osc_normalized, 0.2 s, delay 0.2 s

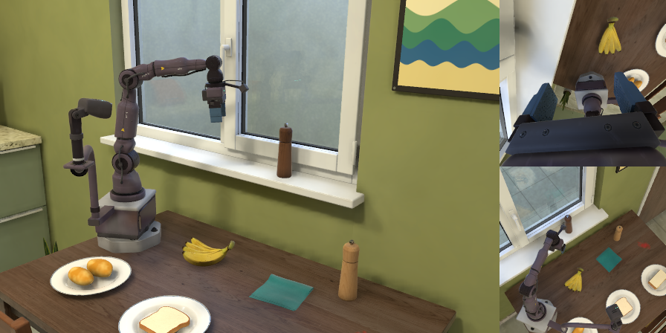R 345 7 495, 8 3 -100, 6 -100 -2, 90. Camera 680 -1630 802, -13 95 -28, 99 14 2

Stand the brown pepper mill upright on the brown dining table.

[0.186, -0.008, -0.014, 0.071, -0.169, 0.140, -0.85]
